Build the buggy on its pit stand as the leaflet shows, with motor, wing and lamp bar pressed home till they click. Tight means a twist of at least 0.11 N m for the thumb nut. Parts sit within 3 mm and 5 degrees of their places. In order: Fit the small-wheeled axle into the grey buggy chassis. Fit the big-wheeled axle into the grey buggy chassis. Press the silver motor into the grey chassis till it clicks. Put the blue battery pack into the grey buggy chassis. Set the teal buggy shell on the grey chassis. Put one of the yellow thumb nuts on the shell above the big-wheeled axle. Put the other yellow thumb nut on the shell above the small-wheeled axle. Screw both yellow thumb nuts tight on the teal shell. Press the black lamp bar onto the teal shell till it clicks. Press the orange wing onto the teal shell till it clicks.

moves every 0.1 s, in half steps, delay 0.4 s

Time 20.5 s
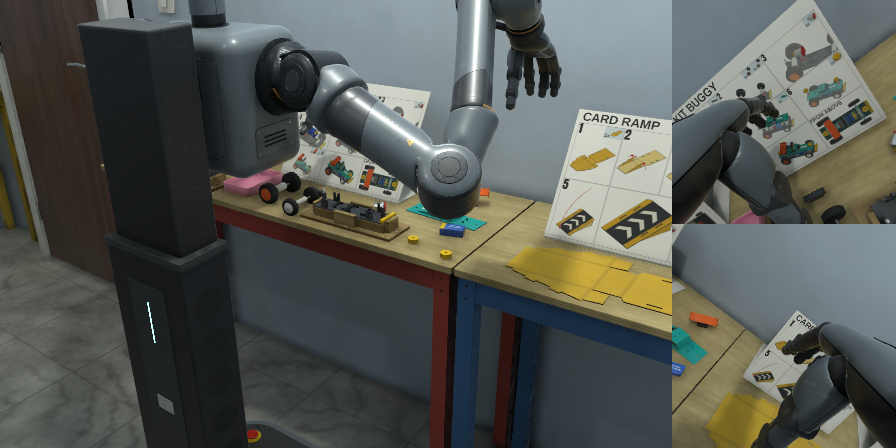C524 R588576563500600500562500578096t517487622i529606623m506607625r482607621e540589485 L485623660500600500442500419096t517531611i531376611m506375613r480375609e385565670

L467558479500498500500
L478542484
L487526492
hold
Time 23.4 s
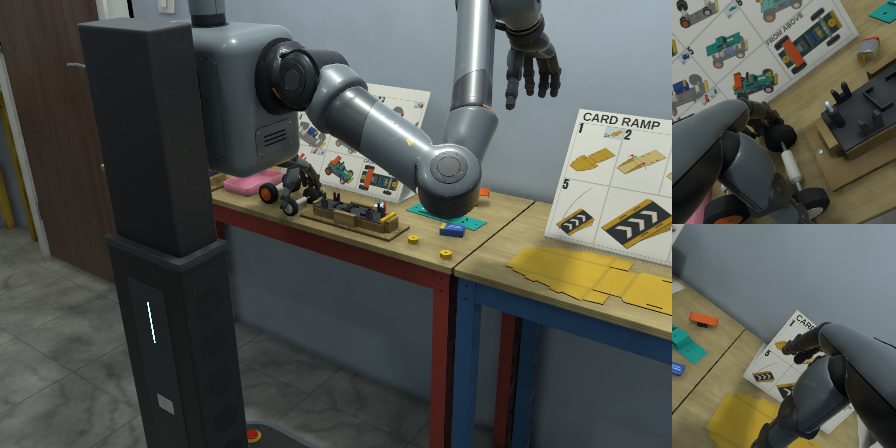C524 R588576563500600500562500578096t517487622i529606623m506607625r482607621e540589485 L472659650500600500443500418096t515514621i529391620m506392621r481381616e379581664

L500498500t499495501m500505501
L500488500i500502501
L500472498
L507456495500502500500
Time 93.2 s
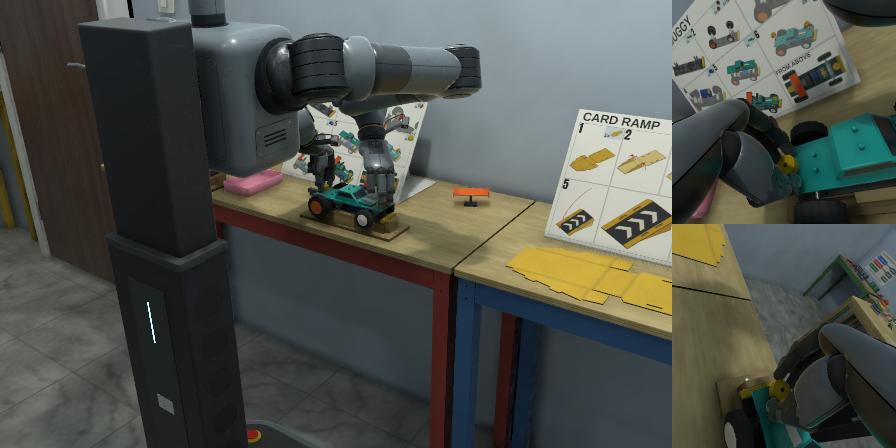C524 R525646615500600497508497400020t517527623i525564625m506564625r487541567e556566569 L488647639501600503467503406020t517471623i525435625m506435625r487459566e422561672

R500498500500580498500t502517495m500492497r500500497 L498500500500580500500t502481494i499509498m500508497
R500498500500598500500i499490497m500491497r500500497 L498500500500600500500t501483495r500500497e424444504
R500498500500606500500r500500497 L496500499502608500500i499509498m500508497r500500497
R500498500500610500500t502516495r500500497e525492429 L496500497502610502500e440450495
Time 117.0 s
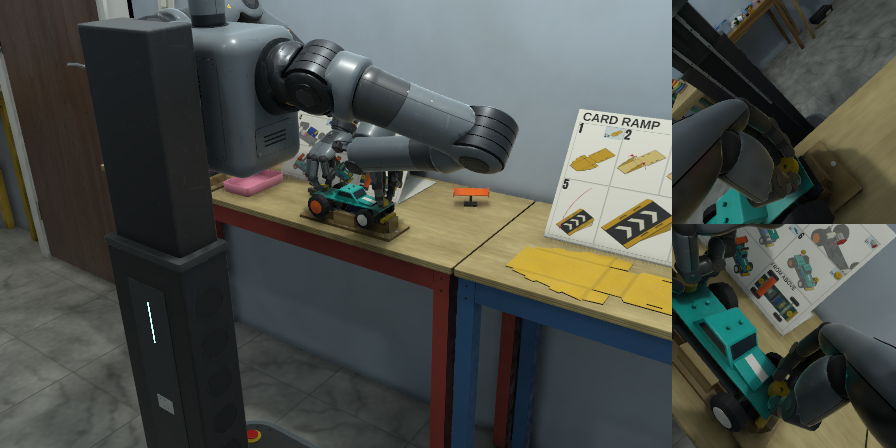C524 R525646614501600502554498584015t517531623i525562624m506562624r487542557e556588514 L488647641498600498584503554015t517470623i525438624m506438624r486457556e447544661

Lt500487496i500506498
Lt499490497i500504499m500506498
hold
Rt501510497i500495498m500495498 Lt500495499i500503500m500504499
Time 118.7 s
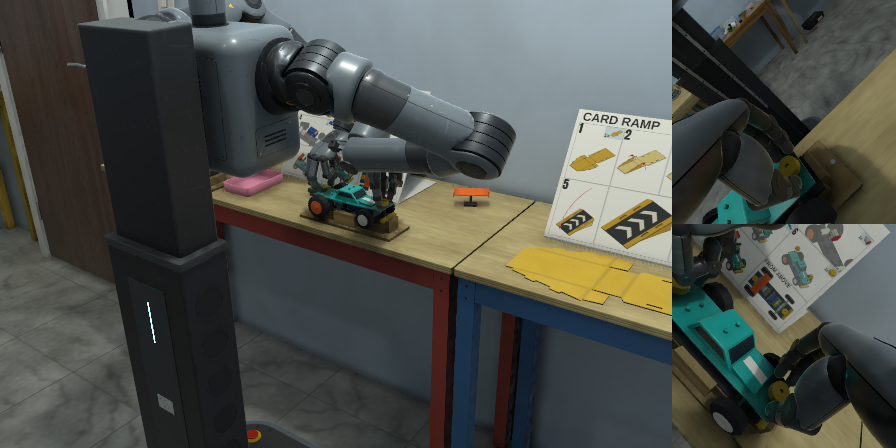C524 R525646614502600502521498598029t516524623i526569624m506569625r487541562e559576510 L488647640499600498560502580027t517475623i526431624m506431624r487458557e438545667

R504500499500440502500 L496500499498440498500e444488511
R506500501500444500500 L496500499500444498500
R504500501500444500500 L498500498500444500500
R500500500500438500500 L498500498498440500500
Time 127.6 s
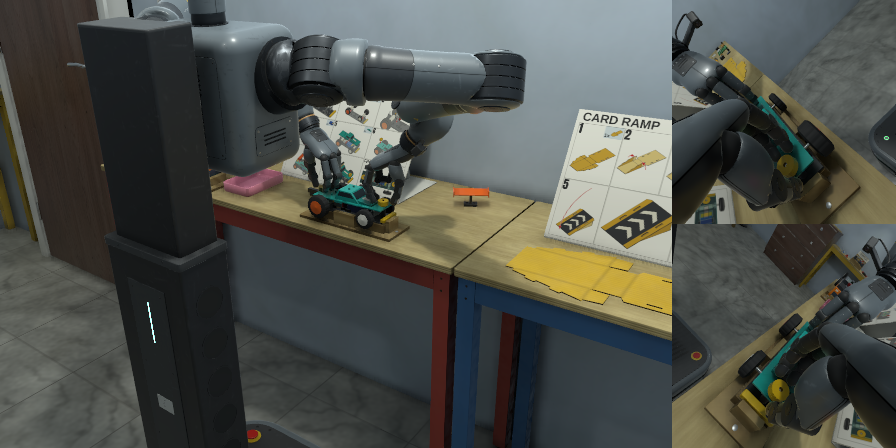C524 R525646615498600502405498530030t516524623i526570624m506570624r487540567e565564532 L487647640502600498424503565030t517476623i526430624m506430625r487460566e405541673

hold
R500502500t501504500i500497500m500495500 L500500498500502500500t500496500i500504500m500505500
R498506502500504498500 L500502498500504500500
Rt500504500i500497500m500495500 L502502500500504500500t500496500i500504500m500505500
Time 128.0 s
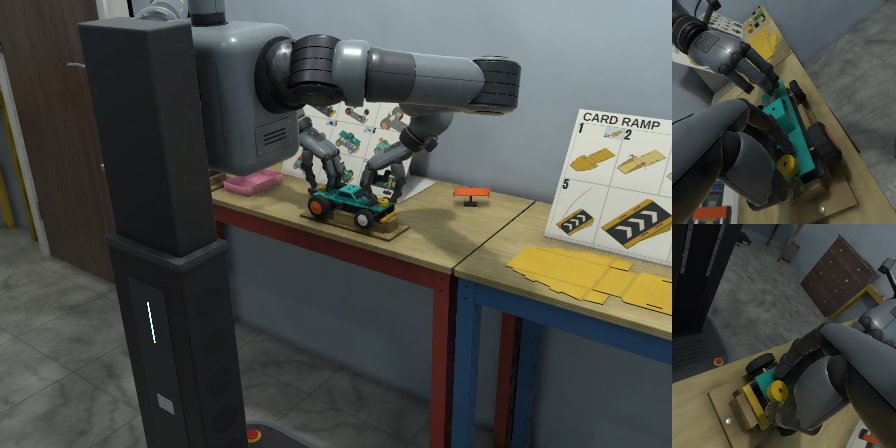C524 R525646615497600500401497513030t516524623i526570624m506570624r487540567e565565535 L487647640502600499414503552030t517476623i526430624m506430625r487460566e403541673

R500500498500504500500t500503500i500497500m500495500 L500500500500504500500t500496500i500504500m500505500
R500500498t500503500i500497500m500495500 L500500500500504500500i500504500m500505500
R500500500500506500500t500503500i500497500m500498500 L500500500500508500500t500496500i500505500m500500499
R498500500500524500500t500499500i500496500m500500499e502486486 L498500500500522500500t500496499i500502499m500503498
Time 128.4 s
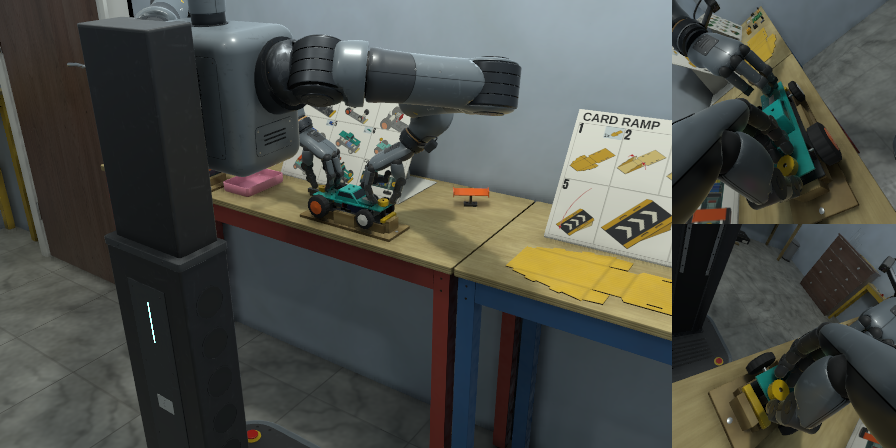C524 R525646615498600501401498515023t517527623i525567624m506565624r487540567e565565534 L487647640503600499415503553023t517473623i525433624m506434625r487460566e404541673

R498500500500540500500t500503499i500499500m500497499 L498500500500538500500t501485496i500506498m500508497r500500498
R500500498500546500500t502514496i500496499m500492497r500500498 L500500502500548502500t502478492i499511496m500512495r500500497
R500500498500548500500t503524492i499492497m500488495r500500497 L502498502500550502500t501483494i499509497m500510496r500500497
R500500498500550500500t503520494m500490496r500500497 L502498500500548500500t501482494i499510497m500512496r500500497
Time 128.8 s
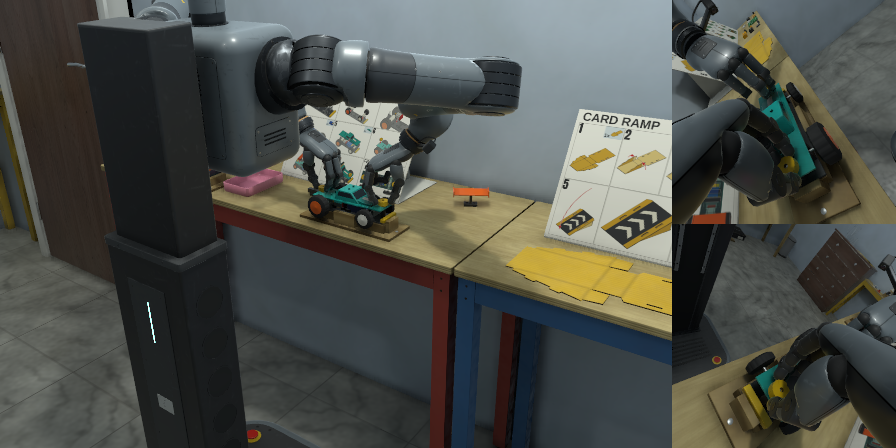C524 R525646615498600501402498520018t517529624i525565624m506563625r487540567e565564533 L487647640503600498419503558018t517471624i525436625m506436625r487460566e405542673

R498498498500550500500t503521493i499490497m500489496r500500497 L500498500502546500500t501480492i499512496m500513495r500500497
R498498498500548500500t503523491i499489496m500488495r500500497 L500498500502548502500t502478492r500500497
R498500500500548500500t503524491i499488496r500500497 L500498500500548502500r500500497
R498500500500548500500r500500497 L500500500500548502500
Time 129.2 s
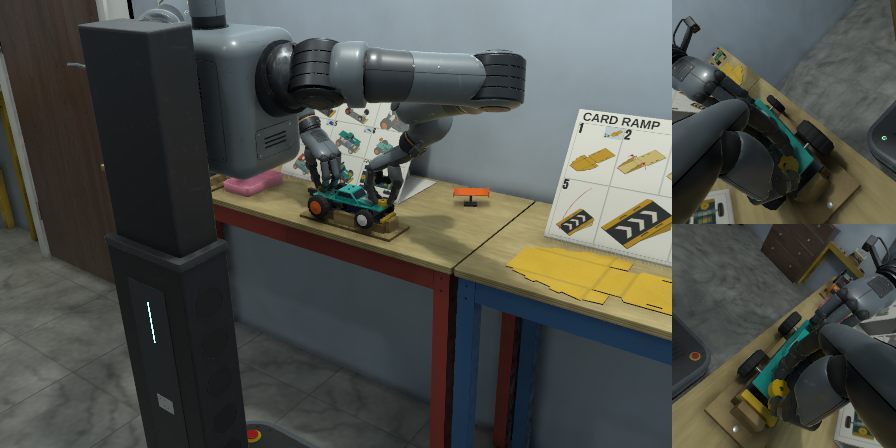C524 R525647615498600501415498553015t517531623i525564624m506561624r487540564e565560525 L487647640502600497444503583014t517468623i525437624m506437624r487460563e411543673

R498498500502548500500 L500500500500548500500r500499497
R498498500502548500500r500501497 L500498500502548500500
R498498500500548500500 L500498500502548502500e549498487
R498498500500550500500 L502498500502546502500t501477492r500499499
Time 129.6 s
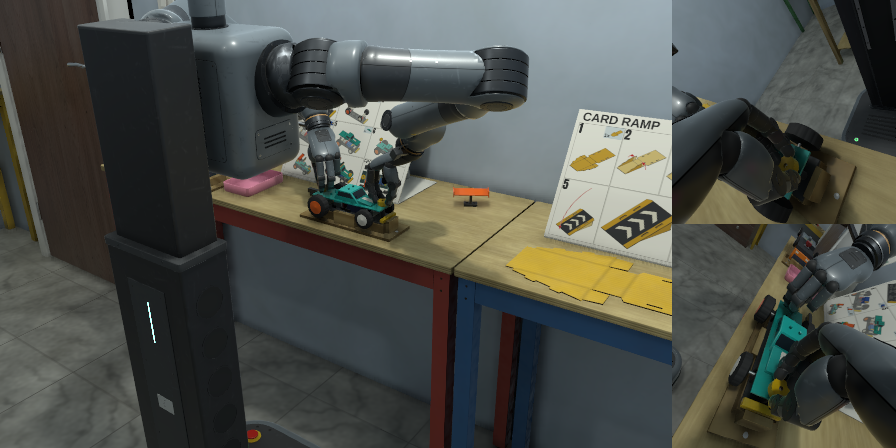C524 R525647615499600501440498580014t516531623i525564624m506561624r487540561e564560518 L487647640501600497478503597014t518468623i525437624m506438625r487460559e420544672

R498498502500550498500r500501499 L502498500500546500500
R500498502502548498500 L500498498500548500500t501476491
R500498502502548500500 L500498498502548500500t501475490i499512496m500513494r500499500
R500498500500550500500t506525490 L500498498502548500500
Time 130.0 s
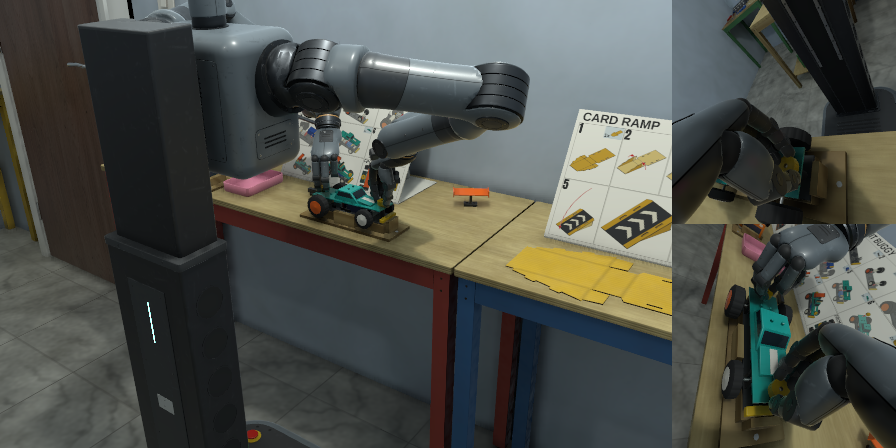C524 R525647614499600502473498596014t516531623i525563624m506561624r487541557e561568511 L487647640500600497515503599014t518468623i525438624m506439625r487459557e430544670

R500498502500550498500 L502498500502548502500
R500498502500550498500 L502500500500548502500
R498498502500546500500 L500500498500546500500e536494479
R498498500500536500500 L500498498502536500500
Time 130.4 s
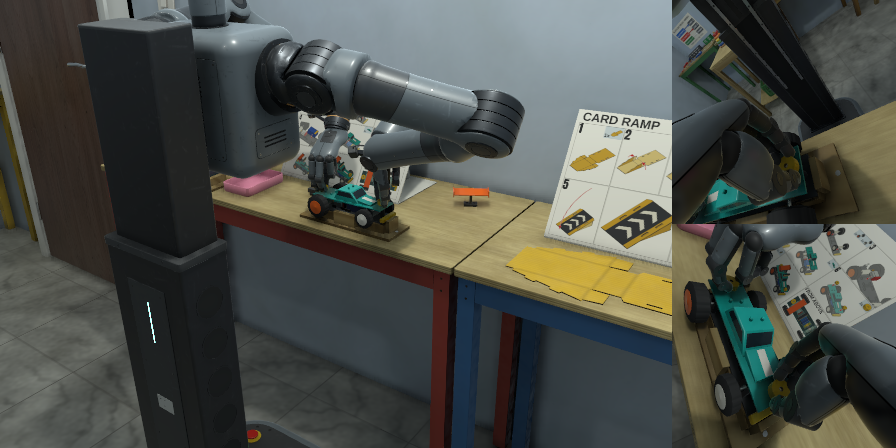C524 R525647614500600502509498600014t514531623i525563624m506561625r486542557e558578508 L487647640499600498549503587014t518468623i525437624m506439624r486457556e438545666

R500500500500490500500t508525491m500487494r500501500 L500500500500488500500
R500500500 Lt498476490m500512495
hold
hold
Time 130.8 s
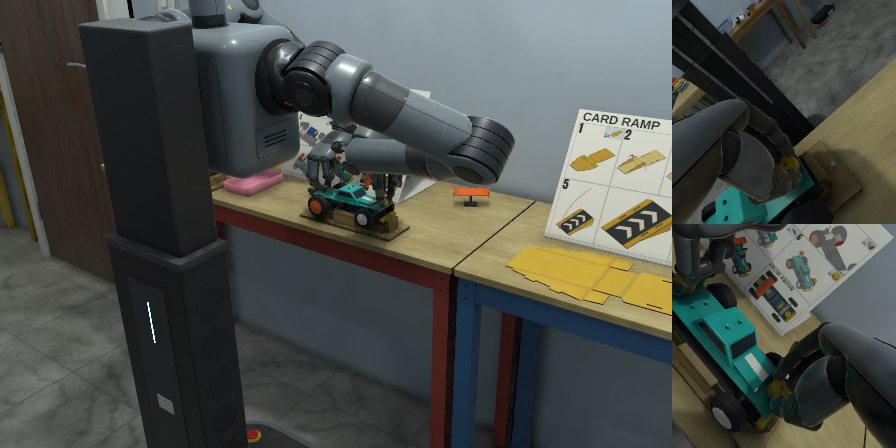C524 R525646614501600503543497590014t513531623i525562624m506561625r486542557e555588511 L488647641498600498576503565013t519468623i525437624m506439624r486457557e445544662

hold
R500498500500510500500
R500498502500520500500t508525490
R498498502500522500500
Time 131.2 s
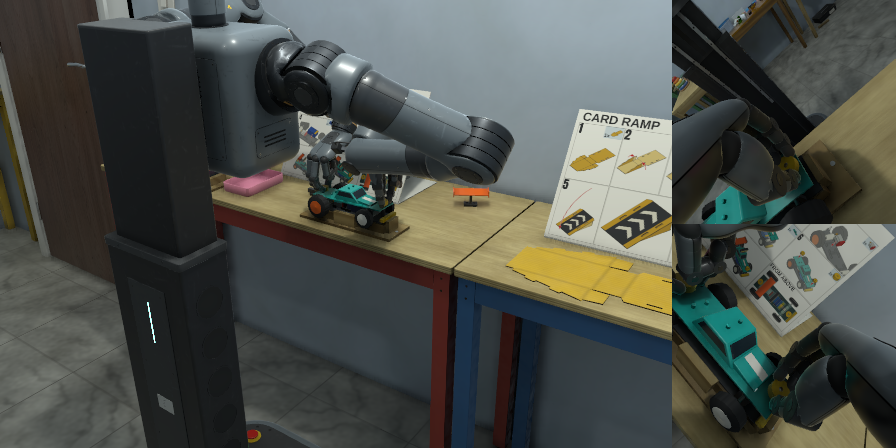C524 R525647614501600503536497593014t515531623i525563624m506561624r486543557e556585509 L487648641498600497570503572014t518468623i525437624m506439625r486457557e443545664

R498498502500524500500
R500498502500524500500
R500500500500522500500
R500500500500518500500
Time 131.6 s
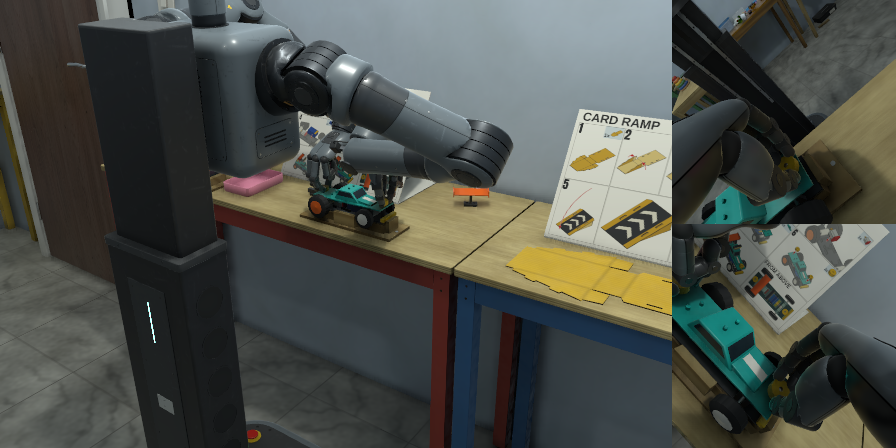C524 R525646614501600503546497589015t515531623i525563624m506561624r486543557e554589511 L488648641498600497570503572014t518468623i525437624m506439625r486457557e443545664

R500498502500512500500
R500498502500510500500
R500498500500508498500t509526490i499491497
R500498500500508498500
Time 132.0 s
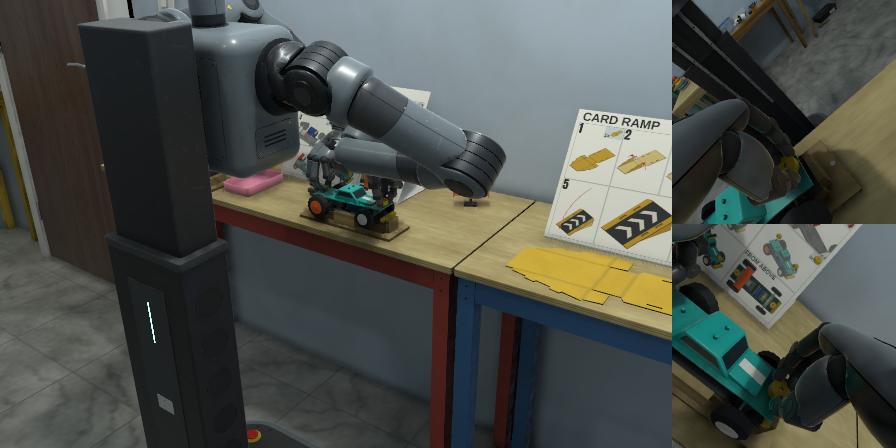C524 R525647614501600502558497582015t515531623i525562624m506561624r486543557e552594513 L488648641498600497570503572014t518468623i525437624m506439625r486457557e443545664

R500500500500510500500e500506510
R502500500500516500500
R502498500500520500500
R500498500500514500500
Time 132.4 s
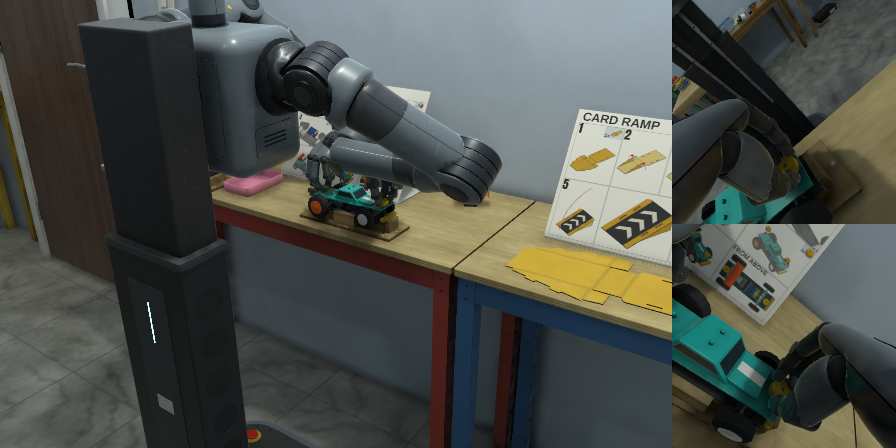C524 R525646615502600503563497578014t517531623i525562624m506561624r486543557e552596514 L488648641498600497570503572014t518468623i525437624m506439625r486457557e443545664

hold
hold
L498498500500520500500
L498496500502538500500
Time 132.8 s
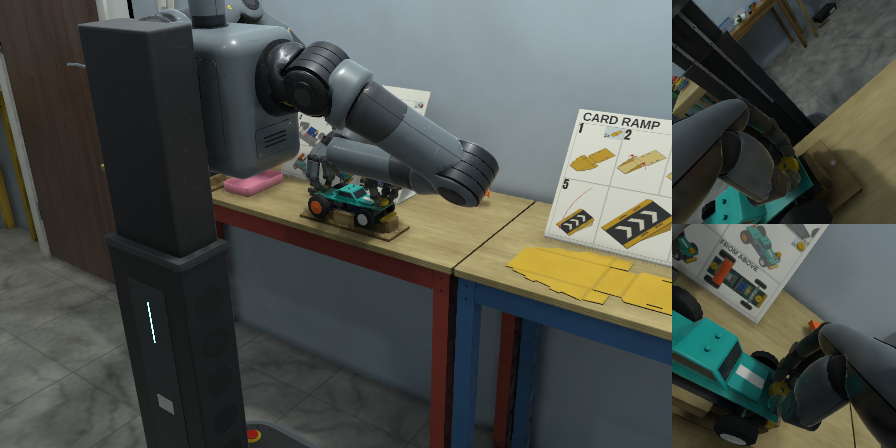C524 R525646615502600503571497570014t517531623i525561624m506561624r486543557e551598516 L488648641498600497570503572014t517468623i525438624m506439625r486457557e443545664

L500498498502544500500
L500498498502542502500
L500498500502532502500
L498498500500520500500t498475490
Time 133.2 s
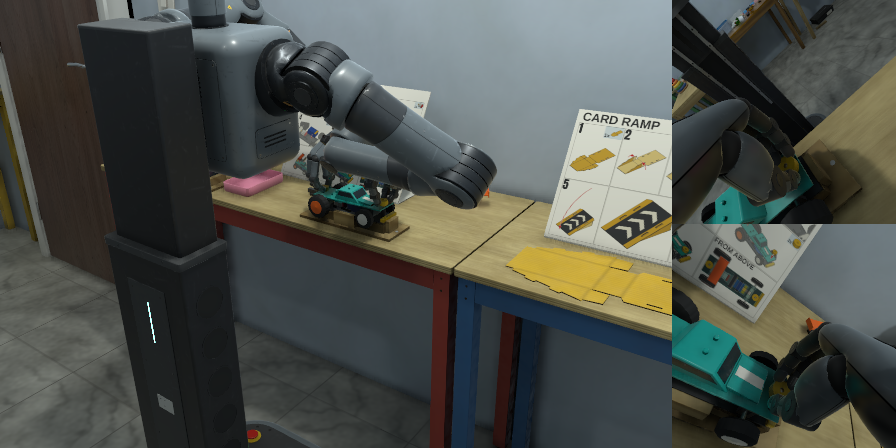C524 R524646615502600502571497570014t517531623i525561624m506561624r486543557e551598516 L487647641498600497576503565014t517468623i525438624m506439625r486457557e445545662

R500500500500500500500 L498500500500490500500
L498500500500484500500
hold
R500498500
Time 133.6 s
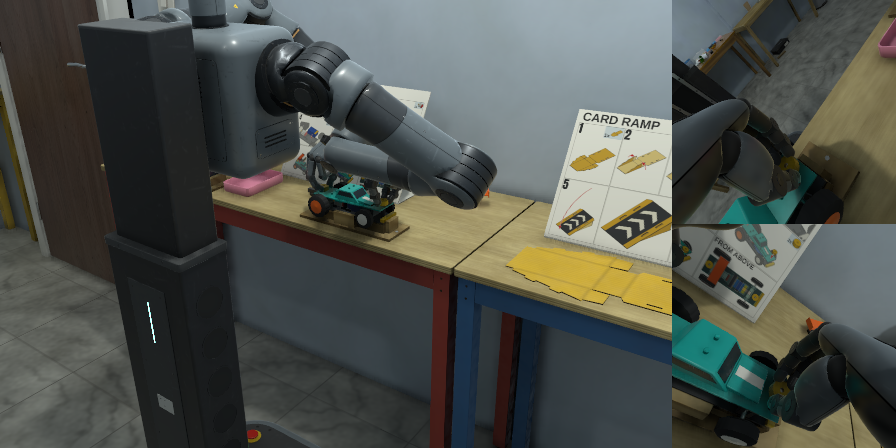C524 R525646614502600502571497570014t517531623i525561624m506561624r486543557e551598516 L488647641497600499590503542013t518468623i525438624m506439625r486457557e450544659

hold
L500498498500506500500
L500498498502516500500
Rt506525491 L500500498502522498500
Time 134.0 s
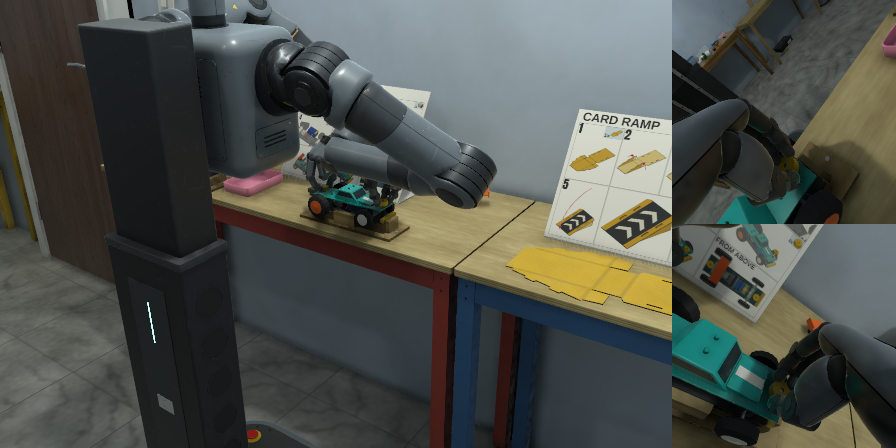C524 R524647615502600502571497570014t517531623i525561624m506561624r486543557e551598516 L488647641497600498588503548013t517468623i525438624m506439625r486457557e448545660

L500500498500524500500
L500498498500520500500
L500498500500514500500
R500500500500500500500 L500500500500496500500
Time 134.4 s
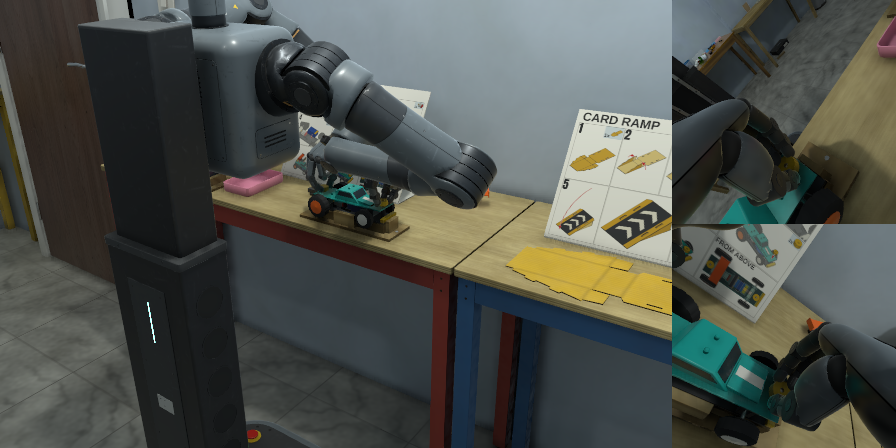C524 R524647615502600502571497570014t517531623i525561624m506561624r486543557e551598516 L488647641497600499591503541013t517468623i525437624m506439625r486457557e450544659

hold
L498500500500498500500
hold
hold
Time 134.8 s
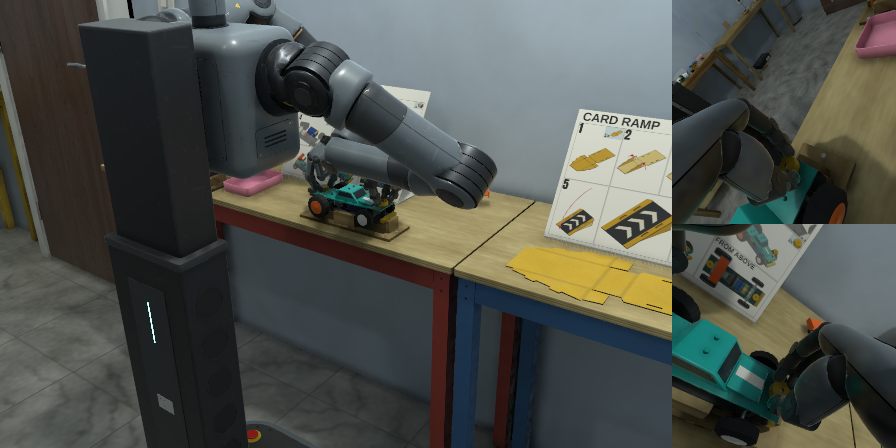C524 R525647614502600502571497570014t517531623i525561624m506561624r486543557e551598516 L488647641497600499595503531013t517468623i525437624m506439625r486457557e451544658

R500498500500498500500t504518494i500494498m500490496 L500498500500498500500t499483494i499509497m500509496
R500496500500496500500t501505499i500498500m500497499 L500498500500496500500t500495499i500503499m500503499
R500496500500496500500t500499500i500501500m500501500 L500498500500496500500t500501500i500499500m500499500
Rt500499500i500501500m500501500 Lt500501500i500499500
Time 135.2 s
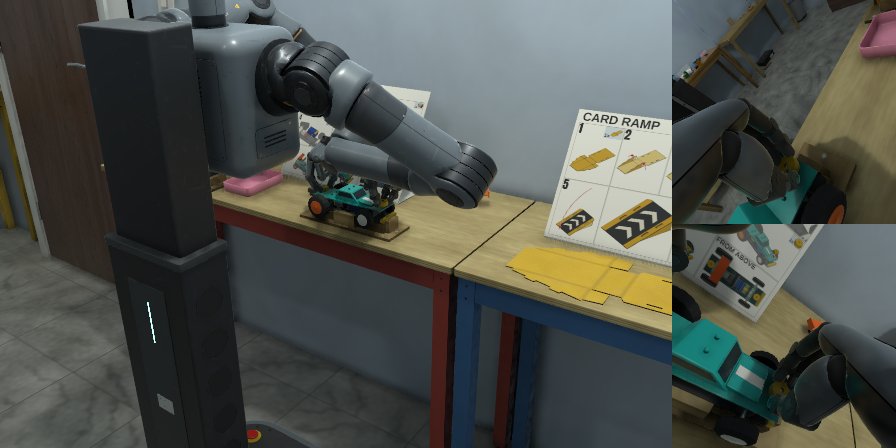C524 R525647614502600502571497571014t517531623i525561624m506561624r486543557e551598516 L488648641497600499594503534013t517468623i525437624m506439625r486457557e451544659

Rt501499500i500502500m500501500 Lt499501500i500498500m500498500
Rt501499500i500502500m500502500 Lt499502500i500498500m500498500
R498500500t500495499i501507500m500507499r500499502 Lt500506500i501494500m500492500r500501502
Rt500494499i501508500m500507499r500498505 Lt500507500i501492500m500490499r500502506
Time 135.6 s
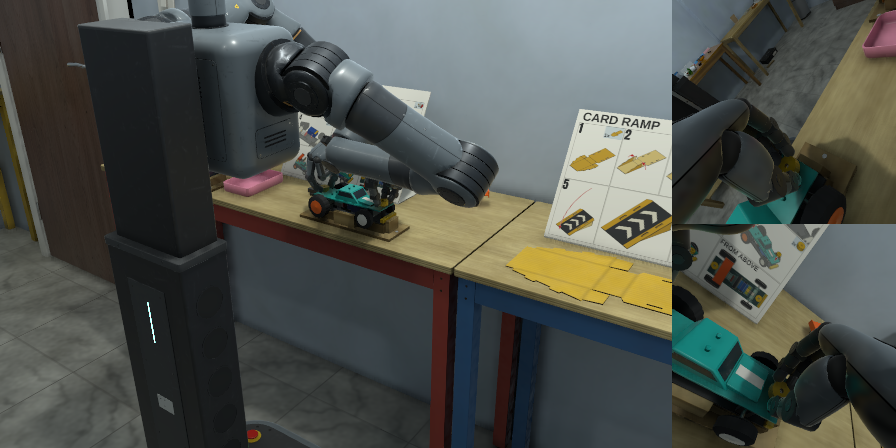C524 R525646615502600502569497573018t517528623i525563624m506563625r486543557e551597516 L488647641497600499593503537018t517471623i525436625m506438625r486457557e450544659

Rt500495500i500505500r500497507 Lt500505500i500495500m500494500r500503507
Rt500498501r500498506 Li500499500m500498500r500501506
R500496500r500500504 L498496500t500504500i500497500m500497500r500500504
R500490500r500500503 L498490500t500507500i501494500m500494500
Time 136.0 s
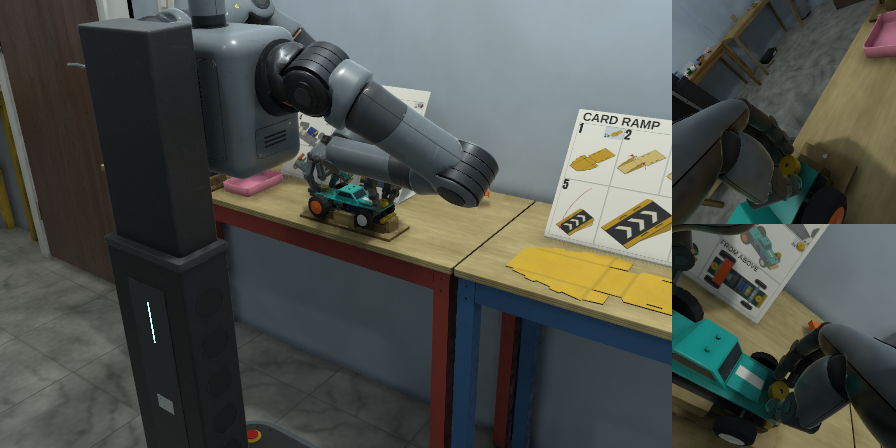C524 R524646615502600502569497573029t517524623i526569624m506569624r487542559e551597516 L488647641497600499593503537029t517476623i526430625m506430625r487458559e450544659

R500482500 L500482500r500500502
R500476498i500501501 L500474500
R510470500500496500500 L498470510500496500500
R528468500500486500500 L496466526500488500500
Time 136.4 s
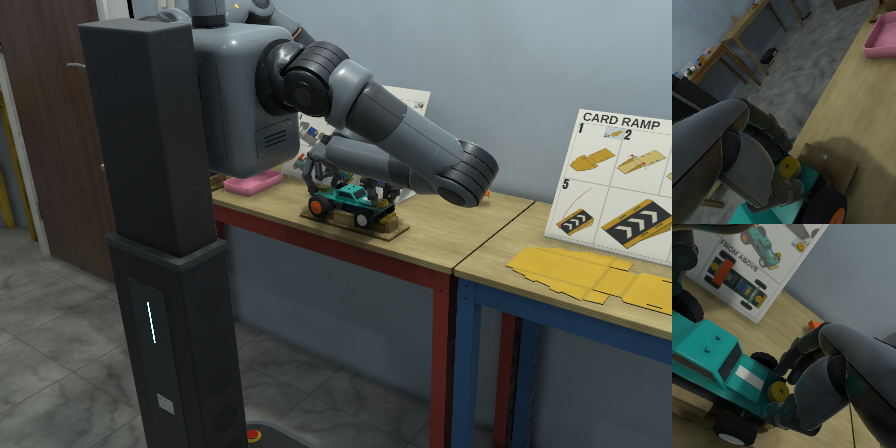C524 R524645615502600502569497573033t517522624i526571624m506571624r487540566e551597516 L488646641497600499593503537040t517481623i526425625m506425625r487459566e450544659

R550472502500476500500 L494472552500478500500
R574476505498468500500 L492484578500470500500
R591480500498462500500e522396453 L490510590498466502500
R601480489500460502500e512382447 L490542592498462502500
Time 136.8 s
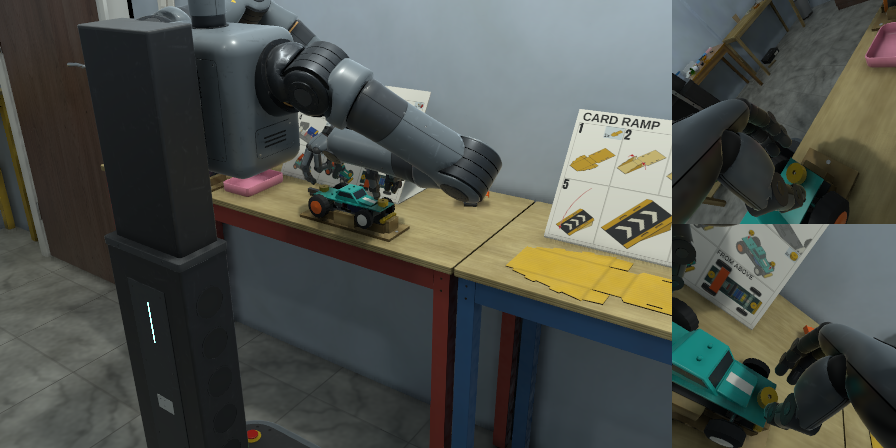C524 R527639614502600502565497576033t517522624i526572625m506571624r487540567e554593514 L487640643497600499591503540046t517484623i526422625m506422625r487460567e447540660

R593480462500458502500e497370441 L490562579500464500500e479574521
R572478430500458502500e479352440 L490562561502470500500e481570515
R549480417500462502500 L493550543502476500500e493552503
R531484420500468500500 L496534528500484498500e502534500
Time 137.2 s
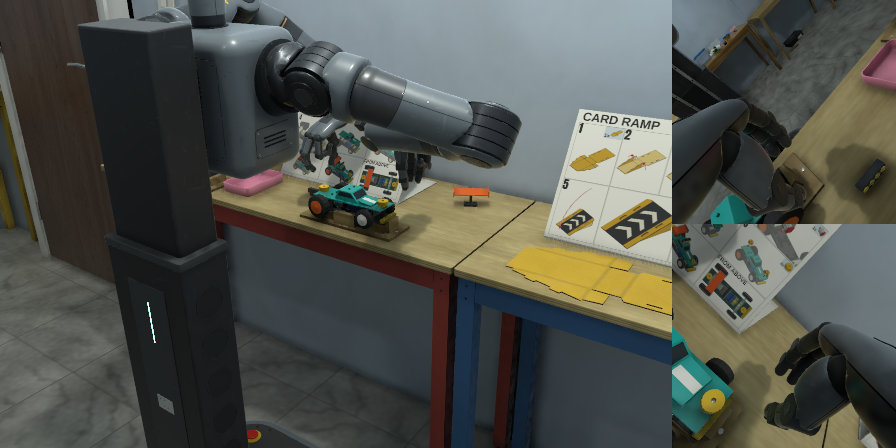C524 R546635614501600501542499591033t517522624i526572625m506571624r487540567e558571504 L486642661497600497578504562046t517484623i526422625m506422625r487459567e441545665

R518490436500476500500 L497522518500490498500
R513494455500482500500
R508498473498490502500
R504498488498496502500
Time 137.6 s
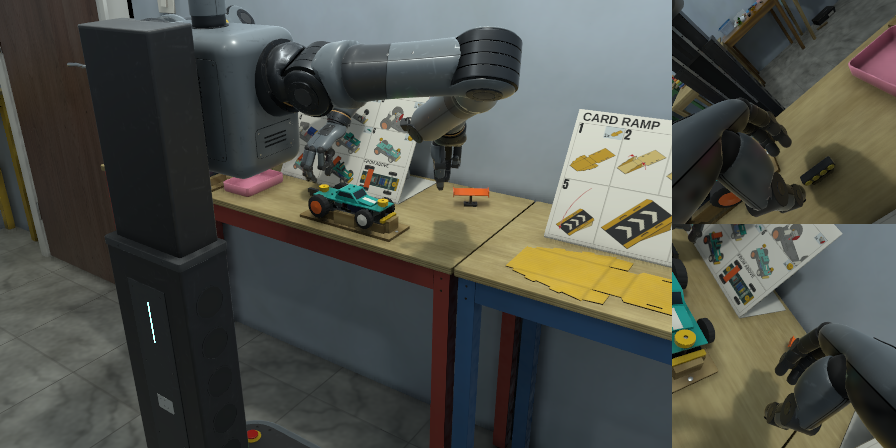C524 R558630598501600501514499599033t517522624i526572625m506571624r487540567e551542493 L484653672497600496565505576046t517484623i526422625m506422625r487459567e439558667

hold
hold
L500500500
L501502504
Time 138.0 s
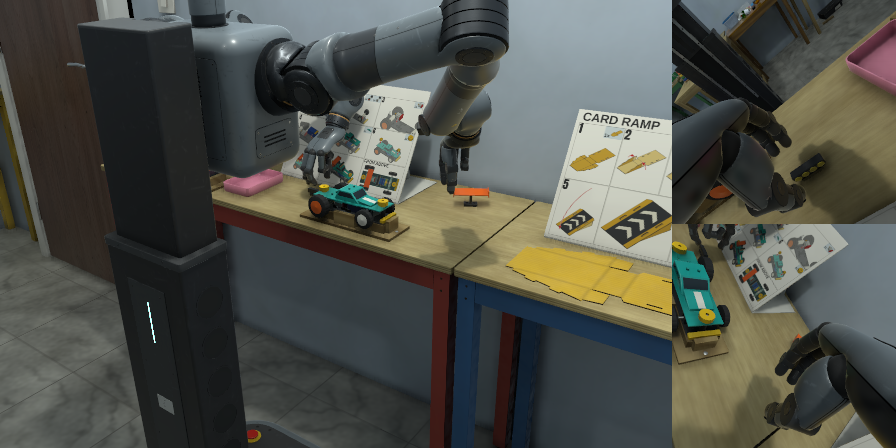C524 R560629592500600501505499600033t517522624i526572625m506571624r487540567e548534492 L484654673497600496564504577046t517484623i526422625m506422625r487459567e438558667

L502504512
L500504514500502500500
hold
hold
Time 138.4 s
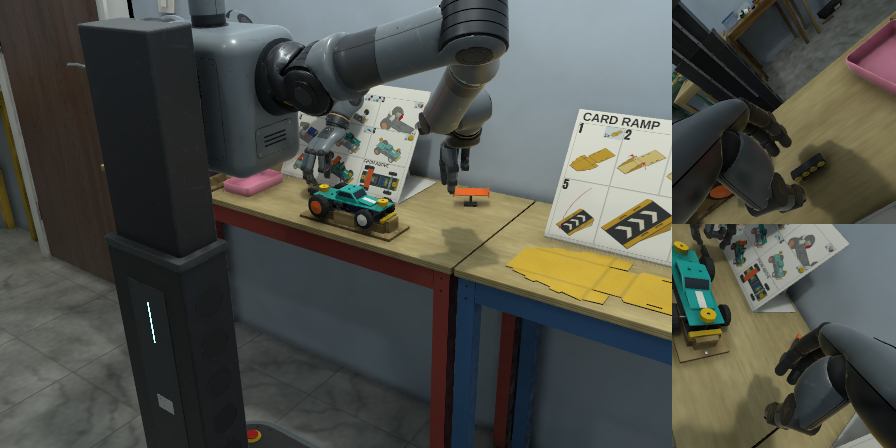C524 R560629591500600500505500600033t517522624i526572625m506571624r487540567e548534492 L484655673498600497564504577046t517484623i526422625m506422625r487459567e439559667

hold
L500500500
hold
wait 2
L500500500500498502500
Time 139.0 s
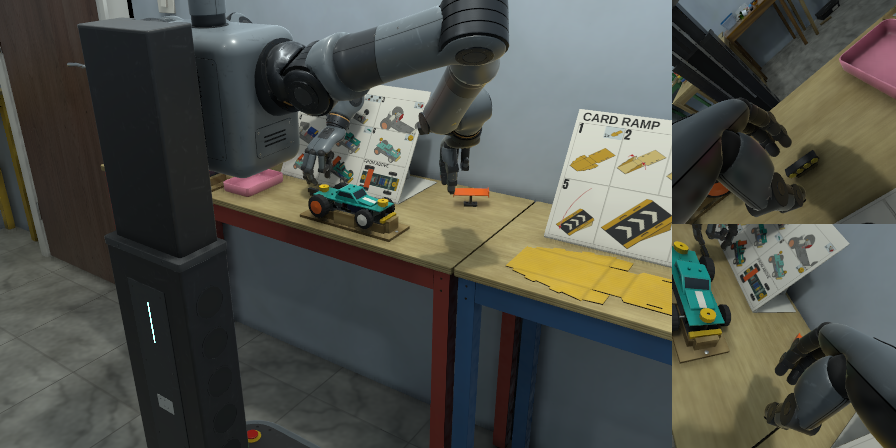C524 R560629592500600500505500600033t517522624i526572625m506571624r487540567e548534492 L484655675498600497564504576046t517484623i526422625m506422625r487459567e439560666

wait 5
L500500500502500498500
hold
L498498500500500500500
hold
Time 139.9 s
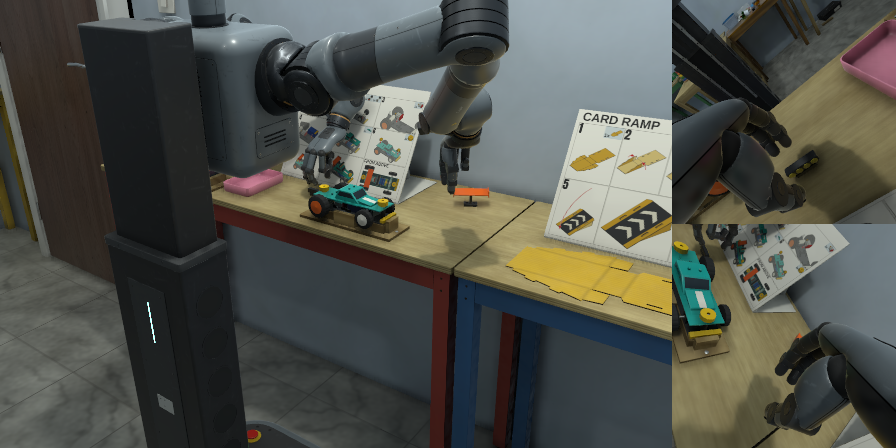C524 R560629592500600500505500600033t517522624i526572625m506571624r487540567e548534492 L484655675497600496564505577046t517484623i526422625m506422625r487459567e440560666

L500500500
hold
hold
hold
hold
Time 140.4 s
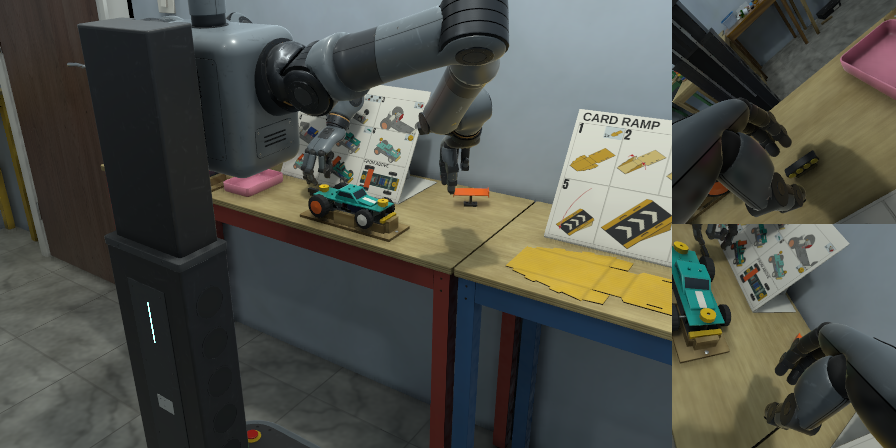C524 R560629592500600500505500600033t517522624i526572625m506571624r487540567e548534492 L484655675497600497564504577046t517484623i526422625m506422625r487459567e439560666

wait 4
R503504509500508500500t500495500i500505500m500505501 L490494498500498500500
R507508521500518500500t500489500i501510500m500511501 L483488495500492500500
R511512534500528500500t500485500i501515500m500515500 L484488496500476500500
R515516545500538500500t500483500i502516500m500517500 L492494499498458498500
R521520560500550500500t500482500i502516500m500517500 L494498499498444498500
R525522571500560498500t500483499i501513500m500517500 L494498501498434500500
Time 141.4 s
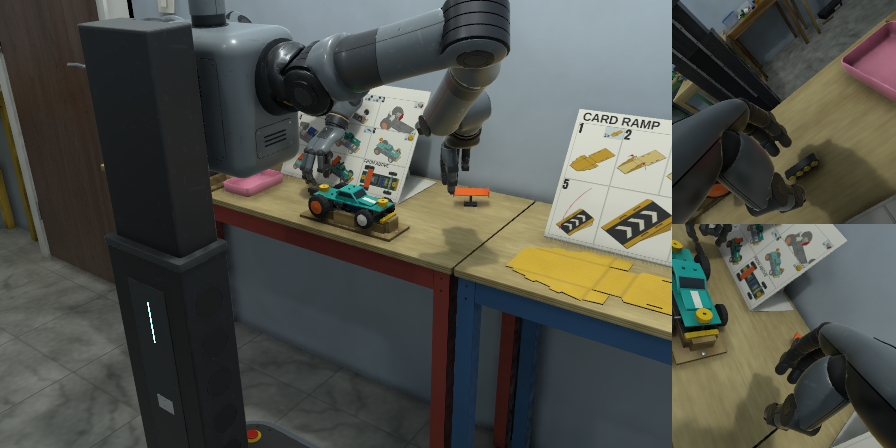C524 R561630594500600500512500599043t517517624i526577625m506577625r487540567e549537492 L482654674497600497562504579046t517484623i526422625m506422625r487459567e437558667

R527522575500564498500t500487498i501510499m500514499 L494498499498430500500
R527524575500564498500i501508498 L494498499498430498500
R525524575498562498500 L494496499498430498500e433482514
R525524575498562498500m500501500 L494498499498430498500
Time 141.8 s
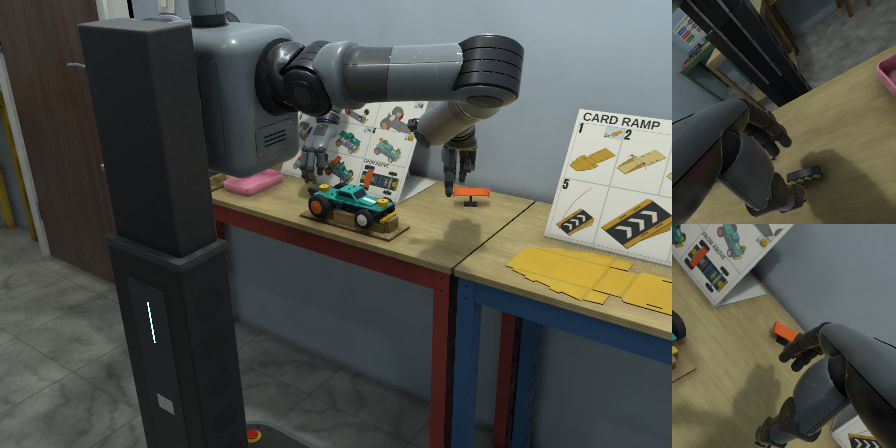C524 R565634606500600500547500588088t517494624i528598625m506599625r487540567e556558498 L481653674499600496526504597046t517484623i526422625m506422625r487459567e427557671

R525526575500564498500e497576613 L494498499498430498500
R525526575500564498500t500499500e489560620 L494498499498430498500
R525526575498562500500e481548623 L494498499500430498500
R523524570498560500500 L494498499500430498500
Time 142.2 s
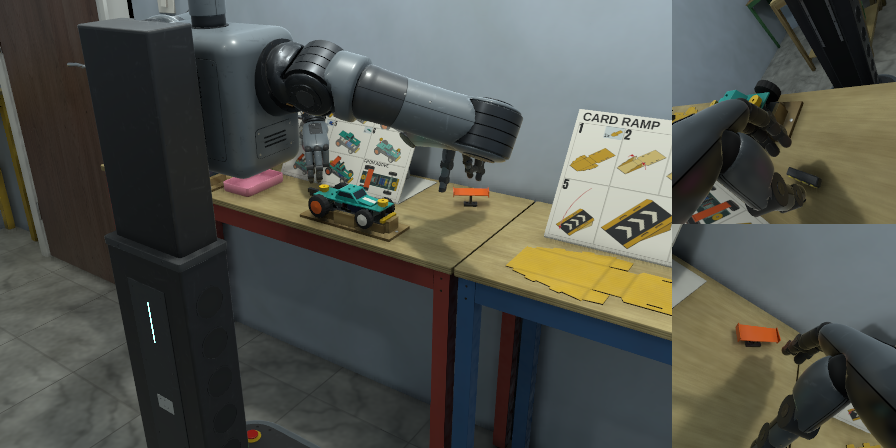C524 R571640622500600500583500556096t517488622i529606623m506607624r487540567e559582517 L480652674501600496473504596046t517484623i526422625m506422625r487459567e413554674

R521520562498552498500 L494500499498430498500
R516518551500542498500 L494502499498430498500
R513512536500530498500 L496504497500430498500
R508508524500520500500 L498504498500430498500
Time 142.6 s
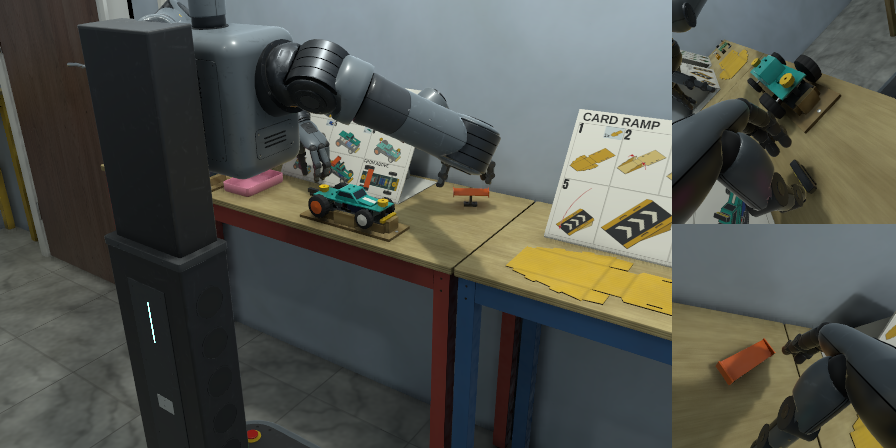C524 R577645638499600500599501512096t517487622i529606623m506607624r487540567e555593543 L479652674503600497427504569046t517484623i526422625m506422625r487459567e398551673

R504504511500512500500 L498504498500430498500
L498504498500430500500
R500500500 L498504498500432500500
L499504496502432498500
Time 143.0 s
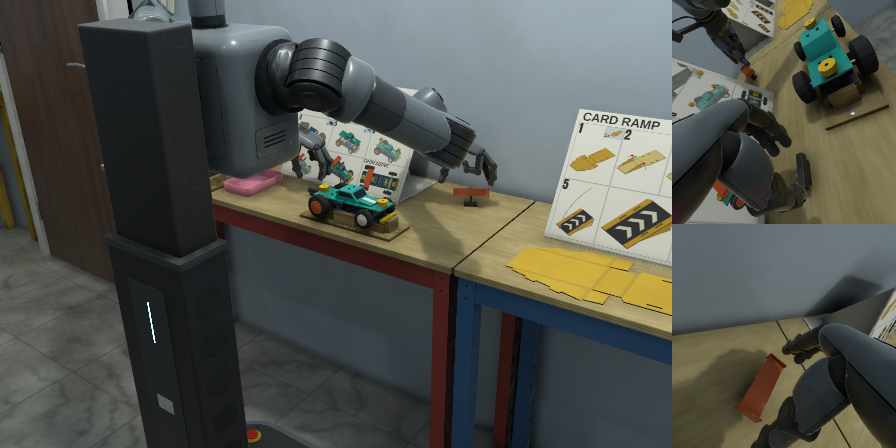C524 R579648647500600500599500487096t517487622i529606623m506607624r487540567e549595559 L478653674504600499402505521046t517484623i526422625m506422625r487459567e387549671

L498506498502430498500
L500506498500432500500
L500506498500442500500
L502506498502454500500e527516508
